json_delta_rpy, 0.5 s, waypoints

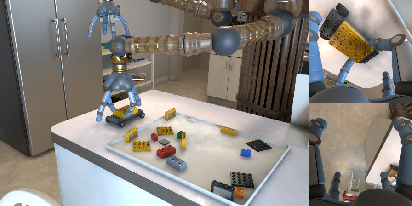R 752 -351 1233, 0 0 -100, 0 100 0, 195, tips 0 -110 179, 109 0 179, 0 109 179, -109 0 179. L 835 165 968, 1 -1 -100, -48 88 -1, 65, tips 0 43 178, 119 0 175, 0 -42 178, -120 0 175. Base. Camera 1128 1309 1439, -35 -87 -35, -93 37 1

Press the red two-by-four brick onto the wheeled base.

{"right": {"position": {"x": -0.1, "y": 0.0, "z": -0.1}, "ring": {"ring_x": 0.1, "ring_y": 0.0, "ring_z": 0.0}}, "left": {"position": {"x": 0.3, "y": 0.1, "z": 11.5}, "grip": 0.36, "thumb": {"thumb_x": 0.0, "thumb_y": 1.5, "thumb_z": 1.0}, "index": {"index_x": 25.7, "index_y": 0.0, "index_z": -17.4}, "middle": {"middle_x": 0.0, "middle_y": -2.2, "middle_z": 1.0}, "ring": {"ring_x": -24.8, "ring_y": 0.0, "ring_z": -16.9}}, "base": {"forward": 0.1, "left": 0.0, "turn_left": 0.0}}
